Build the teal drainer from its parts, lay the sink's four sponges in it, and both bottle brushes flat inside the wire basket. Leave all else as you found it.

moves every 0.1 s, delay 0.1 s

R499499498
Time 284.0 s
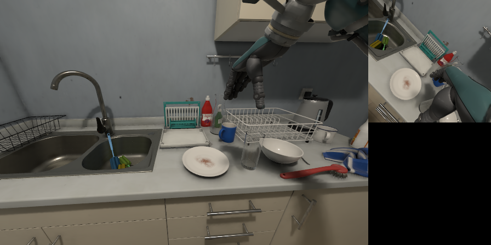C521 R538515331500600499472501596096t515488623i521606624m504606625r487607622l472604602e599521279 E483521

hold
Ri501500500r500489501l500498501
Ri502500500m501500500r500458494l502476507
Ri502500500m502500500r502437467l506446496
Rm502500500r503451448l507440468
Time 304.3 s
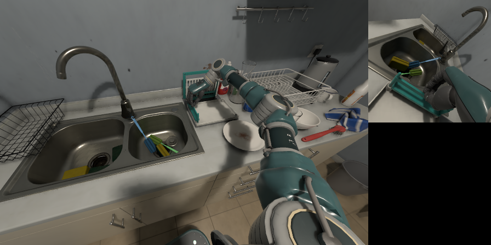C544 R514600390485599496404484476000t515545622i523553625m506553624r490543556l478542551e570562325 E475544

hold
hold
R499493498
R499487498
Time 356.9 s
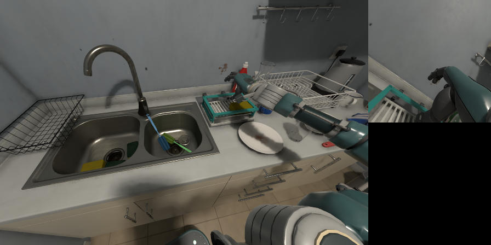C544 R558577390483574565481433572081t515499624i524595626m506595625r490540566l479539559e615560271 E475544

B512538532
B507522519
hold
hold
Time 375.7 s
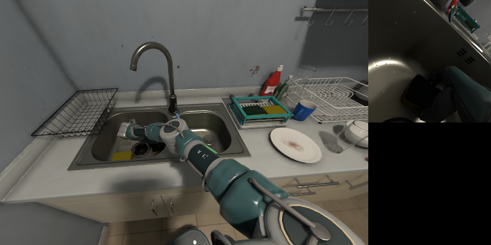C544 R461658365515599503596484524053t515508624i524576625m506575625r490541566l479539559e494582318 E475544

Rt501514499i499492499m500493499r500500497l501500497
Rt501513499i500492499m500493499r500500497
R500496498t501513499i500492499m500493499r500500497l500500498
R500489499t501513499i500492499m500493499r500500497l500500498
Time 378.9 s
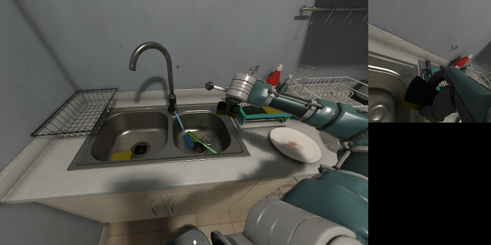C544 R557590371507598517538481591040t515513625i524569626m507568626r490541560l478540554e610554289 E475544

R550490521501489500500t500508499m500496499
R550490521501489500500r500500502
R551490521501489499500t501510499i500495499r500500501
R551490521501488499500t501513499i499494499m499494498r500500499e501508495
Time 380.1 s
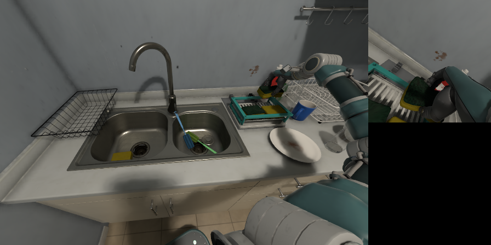C544 R617582397499598520494480598041t515512625i524568626m506568626r490541560l478541554e611558284 E475544

Rt501513499i499494499m500494498r500500501
Rt501516499i499493499m500493498r500501498l501501499
Rl501501498
R499500498t501514498r500500497
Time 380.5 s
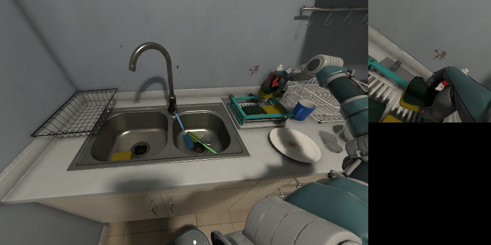C544 R619583398499598521493479598039t515514625i524568626m506567626r490541561l478540555e611557284 E475544

Rt500510499i500495499m500495499r499501497l500500498
R499501498t500508499i500496499m500496499r499500499l500500499
R499508498t500507499m500497499r500500501l500500501
R499517498t500506499r500499503l500499502
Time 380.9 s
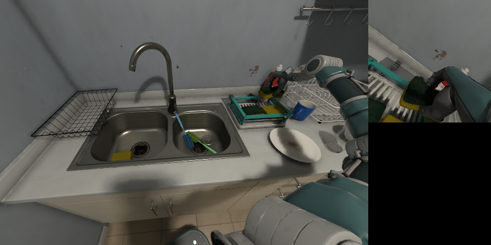C544 R619584398499598521493479598038t515515625i524568626m507567626r490542558l479541553e611557284 E475544

R499522498i500496499r500499503l501499503
R498522498r500499503l501499503
R498519498t501508500i499497499r500500503
R499515498m499497499r500500502
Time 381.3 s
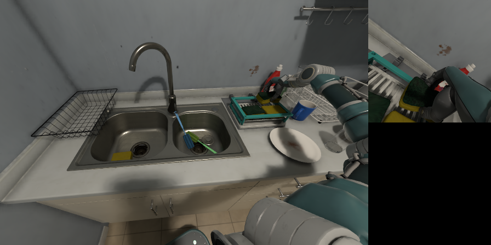C544 R619591398499598521493479598041t514512624i524568626m507567626r490541561l479540555e612559283 E475544

R499511498t501504500i500503500m499503500l500500501
R499508498t500497500i500515500m500516500r500500502l500500502
R499504498500499500500t500491500i500521500m500521500
Rt500492500i499518499m500519499r500500502l500500502
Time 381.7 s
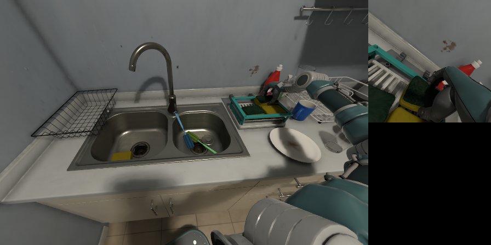C544 R618598398499598521493479598051t515509625i524576626m506575627r490541564l479539558e612559283 E475544

Rt500494500i499511499
Rt500496499i500503499m500504499r500499501
Rt500497499
Rt500497499m500499500
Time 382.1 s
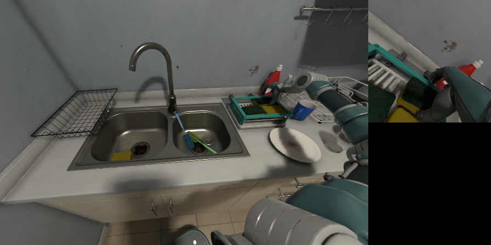C544 R619598398499598521492479598077t515502625i523593625m506593626r490541566l478539560e612559283 E475544

hold
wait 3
R498499497t500499500
hold
hold
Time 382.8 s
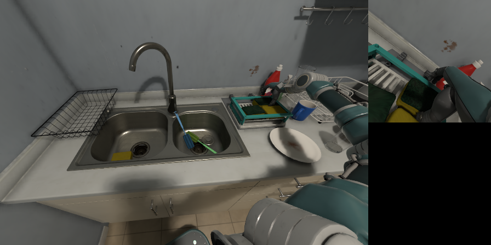C544 R618598398499598521492479598077t515501624i524593625m506592626r490540566l478539560e612559283 E475544

hold
R499491498
R499482497t501499500
R497474497
R493471495500500501500
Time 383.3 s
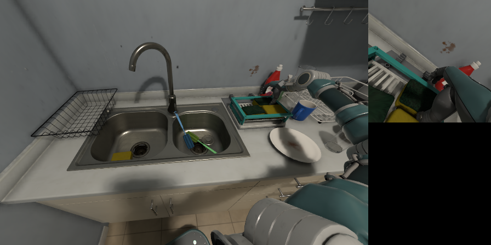C544 R618595398499598521492479598077t515501624i524593625m506592626r490540566l479539560e612559283 E475544

R478474489499500501500t500501500
R463482482498500501500t499498500i500502500m500502499e503509491
R452493477497499500500e504513488
R449502476497499500500m500502500e503513490
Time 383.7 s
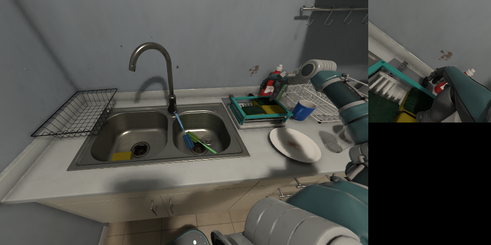C544 R612586395498598520492480598077t516501624i524593625m506592626r490540566l479539560e613560281 E475544

R449507476497499501500
R449508476
R449508476498499501500
R448507476497499501500
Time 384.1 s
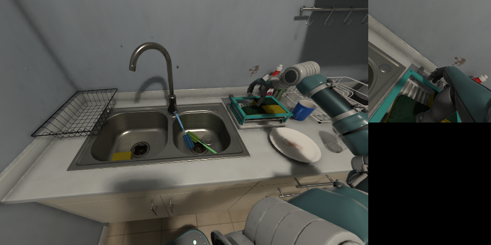C544 R592587386497599516491484598081t515498624i524594625m506595625r490540566l479539560e614565276 E475544

R448507476497499501500e499501502
R449507476497499501500
R449506476498499501500
R449507476497499501500
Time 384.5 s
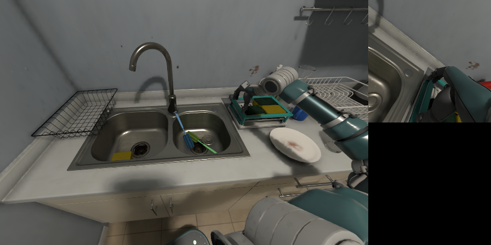C544 R568590376496599513491487599081t515498624i524594625m506595625r490540566l479539560e614565276 E475544

R448508476
R449508476497499501500
R449507476
R449507477497499501500
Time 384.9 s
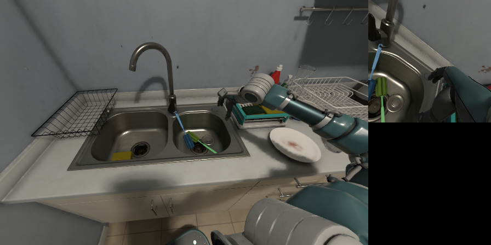C544 R549594367495599510490490599081t515498624i524594625m506595625r490540566l479539560e613559282 E475544

R448507477
R448507477498500501500
R447507479497499501500e475471534
R446507483497499501500
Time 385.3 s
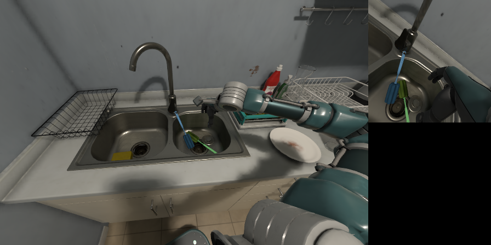C544 R527597358494600506489493599081t515498624i524594625m506595625r490540566l479539560e606551294 E475544

R445506488498499501500
R445509490497500501500
R445508493497500501500
R444507493498499501500e448483532
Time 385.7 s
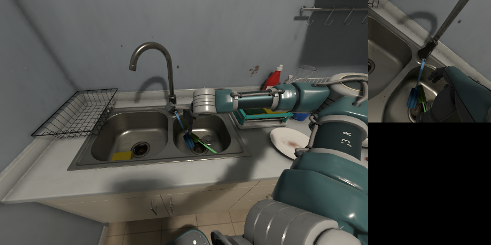C544 R505600352493600502488497599081t515498624i524594625m506595625r490540566l479539560e590538311 E475544

R444507493498499501500e446486528
R444507493498499501500e446491524
R444508493498499501500e446496520
R445508493498499501500e446499516
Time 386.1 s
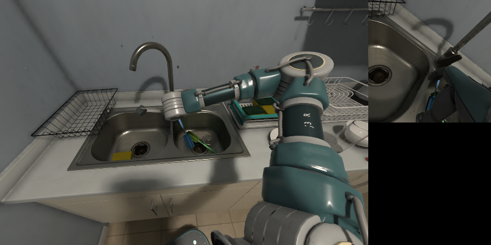C544 R482603350492600499487500599081t515498624i524594625m506595625r490540566l479539560e567532324 E475544

R445507493498500502500e447503513
R445507493498500501500e446503509
R444508493498499501500e446506506
R444508493498499501500e448509503
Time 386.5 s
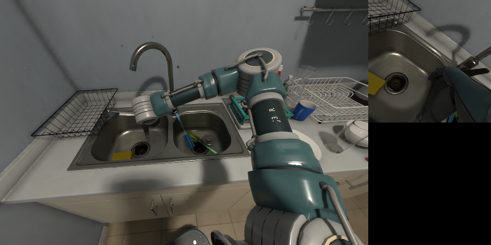C544 R456607348491599495487504599081t515498624i524594625m506595625r490540566l479539560e543532330 E475544

R445507493498499501500e450511500
R445508493498499501500e449512496
R445509493498500501500e449514493
R447513493498500501500e451518491
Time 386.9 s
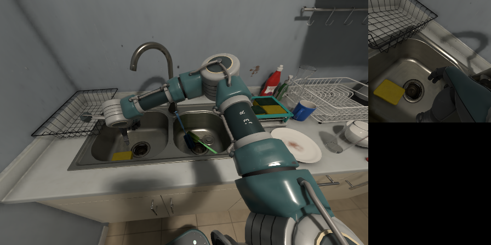C544 R433611346490599491485507599081t515498624i524594625m506595625r490540566l479539560e522536330 E475544

R456525494498499501500e459523491
R468538496498499501500e467528492
R484548498498500501500e481533496
R495549499e490532498
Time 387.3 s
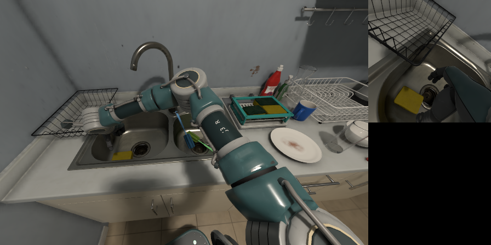C544 R415621344489599487484511598081t515498624i524594625m506595625r490540566l479539560e504545327 E475544

R501542500500500501500e496526499
R501531499e495518498
R500516499
R500505499
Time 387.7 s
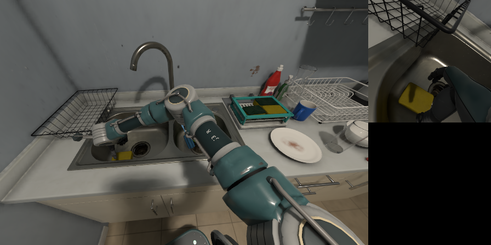C544 R413638344488598486484512598081t515498624i524594625m506595625r490540566l479539560e500555326 E475544

hold
hold
hold
R500500499
hold
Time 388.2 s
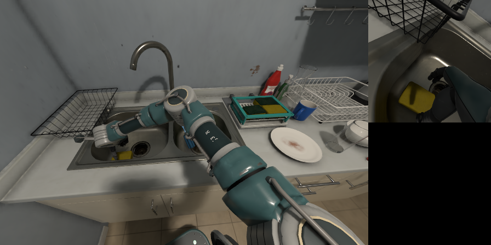C544 R413639344488598486484512598081t515498624i524594625m506595625r490540566l479539560e500556326 E475544

R501501500
hold
hold
hold
R499511499
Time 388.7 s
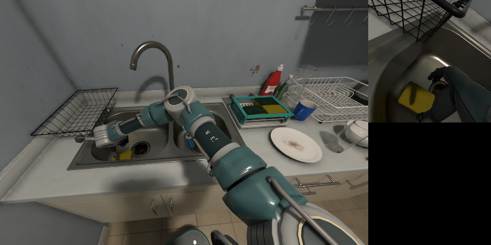C544 R414640344488598486484512598081t515498624i524594625m506595625r490540566l479539560e500556326 E475544

R498522499500499500500
R497528499
R497527499
R498524499
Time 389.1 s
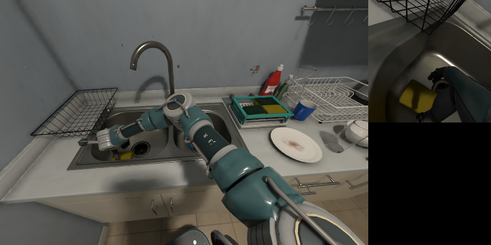C544 R413647344489598486483512598081t515498624i524594625m506595625r490540566l479539560e499561325 E475544

R498520499500499500500t500504500i500496500m500497500
R498514500t500509500i500490500m500492500
R499510499t500513500i500486500m500488500e495506496
R500505499t500513500i500487500m500488500
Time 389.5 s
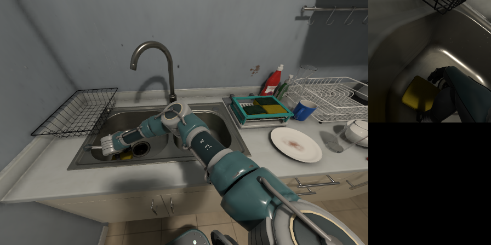C544 R412655344489598486482512598077t515500624i524592625m506593625r490540566l479539560e497568323 E475544

Rt500512500i500487500m500488500
R500501499t500512500i500489500m500488500
Rt500503500i500499500m500498499
Rt501509500i499497500m500497499r500501498l500500498
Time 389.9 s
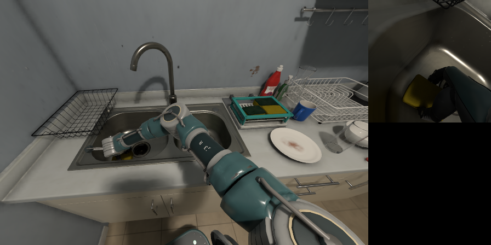C544 R412658344489598486482512598053t515511624i524578625m507579626r490540566l479539560e496569323 E475544

Rt501515498i499494499m499494498r500500497l501500497
Rt501516498i499492499r500500497
Ri499492499r500500497l501501497
Rt501512499i499492499m500493499r500500497
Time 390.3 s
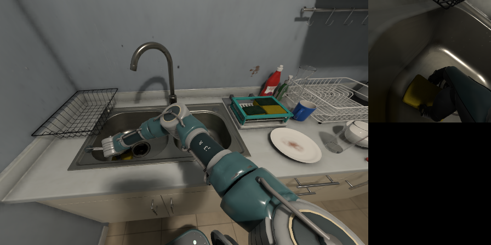C544 R412658344489598486482512598045t515516624i524576625m506576625r490540563l479539557e496569323 E475544

Rt501512499r500500497l500500498
R501499499i500493499m500493499r500500497l500500498
R503494499t501512498i500493499l500500498
R506487500i500492499m500493498r500501497l500501498
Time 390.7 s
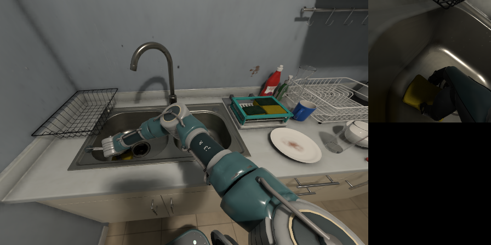C544 R412658344489598486482512598041t515519624i523574625m506574625r490540560l479540555e496569323 E475544

R511477500t501512498l500501498
R515469500t501512498m500493498
R520460501501500500500i499493499r500501499l500501499e521470512
R522454501t501512498
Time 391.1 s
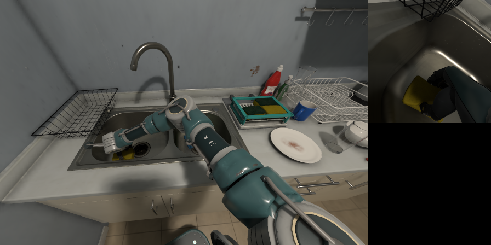C544 R416651344489598486482512598037t515520624i524572625m506572625r490541557l478541552e502563326 E475544

R524450501502501500500r499501499
R524450500502501500500t501513498m500494499r499501499e528466507
R524450500502501500500r499502499e527464504
R525451501502500500500i500493499e529466502
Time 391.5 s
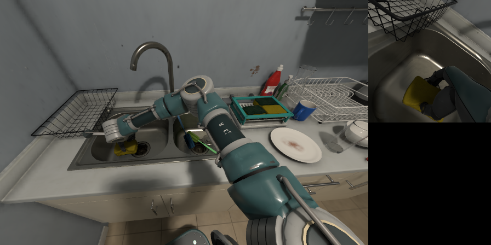C544 R426630345488599489483509598036t515520624i523571625m506571625r490542556l478542551e514548330 E475544

R528454503502500500500m499493498r500501500
R532458505502500500500t501511498m499494498
R539467508502501500500t501509499i499495499m500495499
R545476511502501500500t500507499i499496499m500496499e548486498
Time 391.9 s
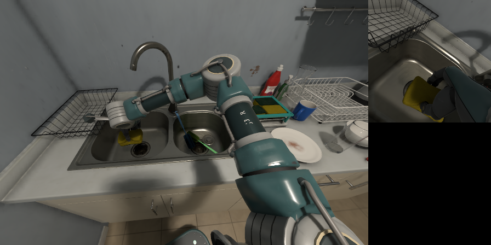C544 R438610347487599492484506598034t515521624i524570625m506571625r490543556l478542551e528535331 E475544

R549484514502501500500t500506499m500497499r500499501l501499501e549490496
R550488516502500500500t500506499i500497499m500497499r500499502l501499502e552496494
R551491516502500500500t501506499r500499503l501499502e552501492
R551491516502501500500t501510499i500495500m500495499e551503489
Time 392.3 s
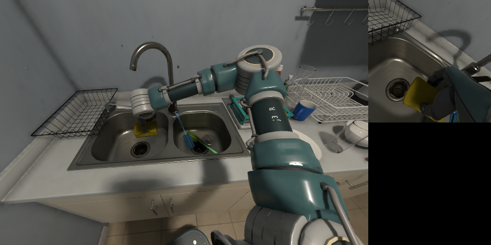C544 R458603353487599495485503599038t514518624i524571625m506572625r490542557l479541552e548531329 E475544

R550491515502501500500t501514498i499493499m499493498r500500501e550505486
R550490515503501500500t501517498i499492499m499492498r500501498l500501499e550506482
R550490516t501514498m500493498l500501498e550507479
R551490516502500500500t501510499i500495499m500495499r500501498e547510477
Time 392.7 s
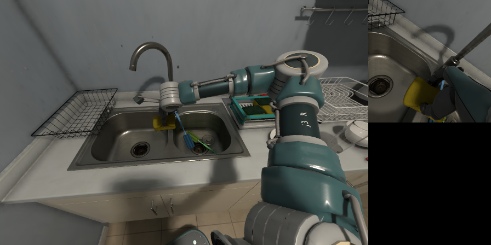C544 R479599359486599498486500599036t514519625i524570626m506570625r490542559l479541553e570533322 E475544

R550490516502501500500t501508499m500496499r500500499
R550490515503501499500t501506499i500496499r500499501l500499501
R550489515t501506499i500496499m500496499r500499502l500499502
R551490516502501500500t501506499i499497499m500497499r500499503l501499503
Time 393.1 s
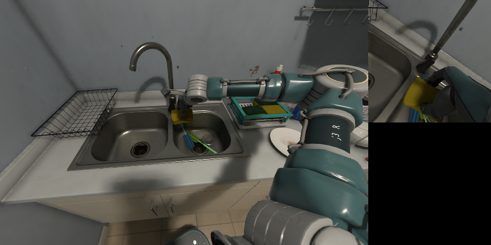C544 R497596365486599501487497599036t514519625i524570626m506571626r490543557l478542552e588538312 E475544

R551490516503501500500t501507499r500499503l501499503
R551490515503501500500t501507499r500499503l501499503
R550489515t501508499r500499503
R550490516502500500500t501512499i500494500m500495499r500500501
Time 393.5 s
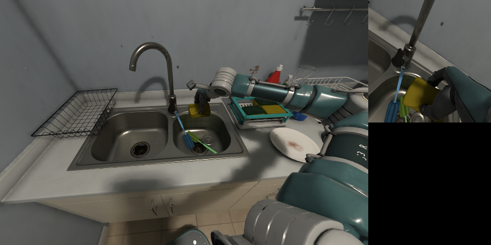C544 R522591373486599505488493599040t514516625i524571625m507571626r490541561l479540556e601546300 E475544

R550490516503500500500t501515498i500493499m499493498r500501498l500501498
R550490516503501500500t501516498i499492499r500500497
R550489515503501500500t501512498i499494498r500500497
R550490515502501500500t501509499i499496499m500496499r500501498l500501498
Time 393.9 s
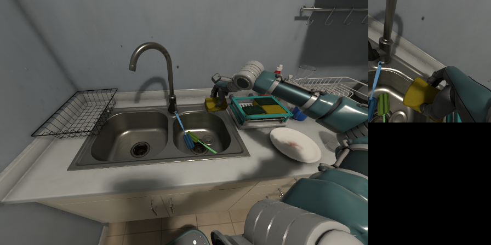C544 R543587380485599508488490599037t514519625i524570626m506570626r490541560l479540555e608553290 E475544

R550490515502501500500t501507499i500497499l500500499
R550490516503501500500t501506499m500497499r500500501l500500501
R551489516r500499502
R550489515502501500500t501507499i500497500m500497499r500499503l501499502e501505496
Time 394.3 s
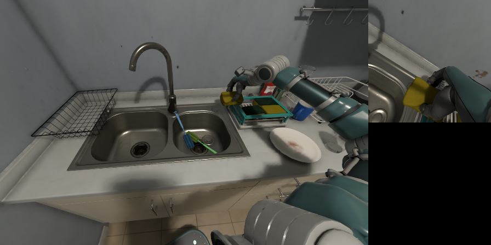C544 R564584387485598512489487599039t514517625i524570626m506571626r490542559l478541554e611556285 E475544

R548491514503501500500l501499502e500503498
R545493513t501509499i500496499m500496499e499501500
R534500510t501511499i499494499m500495499e499499501
R522506506501500500500r499500499l500500499
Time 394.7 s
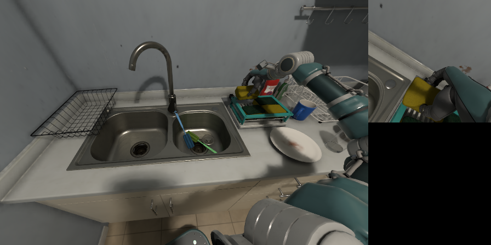C544 R585580393485598515490484598041t515516625i524571626m506572626r490541562l479540556e611557284 E475544

R510506502t501512499m500494498l500501498
R503502500501501499500t501510499m500495498r500501498
Rt501509499i500496499m500496499r500501499
Rt500508499r500500501l500500501
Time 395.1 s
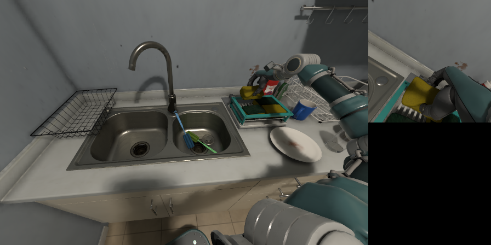C544 R591582395485598515490483598039t515517625i524570626m507571626r490541561l479540555e611557284 E475544

Rt500507499
R499499498i500497499m499497499r500499502l500499502
R498498497r500500502l501499502
Rr500500502
Rt501512498i499494499m500494498r500500501l501500500
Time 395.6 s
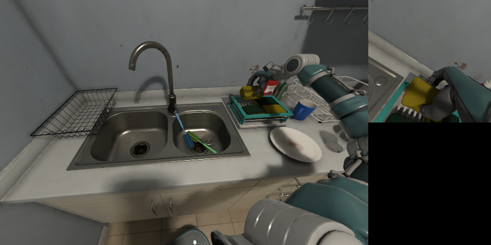C544 R591582395486598516491483598041t514516625i524571626m506572626r490541562l478540556e611557284 E475544

Rt501515498i499492499m500492498r500500497l500501498
Rt501516498
Rt501514498m500493498l500500498
Rt501511498i499495499m500495498r500501497l500501498
Rt501508499i499496499m500496499l500501498
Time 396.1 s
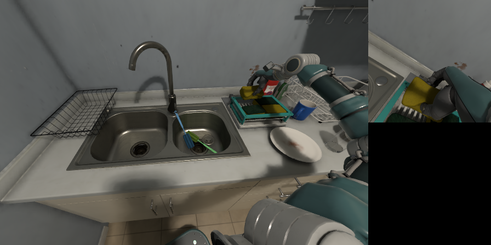C544 R591581395486598516491483598035t514519625i524569626m507570626r490541560l478540555e612557284 E475544

R498504499t501506499i500497499m500497499r500501499
R498514500t501506499r500500502l501499501
R499523501t501506500i500497500m500497499r500499503l501499502
R499525501500500501500r500499503l501499503
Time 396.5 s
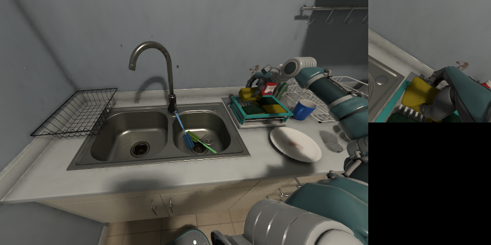C544 R590586396486598516491483598039t514517625i524570626m507571626r490542560l479540554e612557284 E475544

R499522500r500499503
R499517497t501508499l500500502
R499513495t501506499i499499499m499499499l500500501
R499509495t501498500i500508500m499508500r500500502l500500502
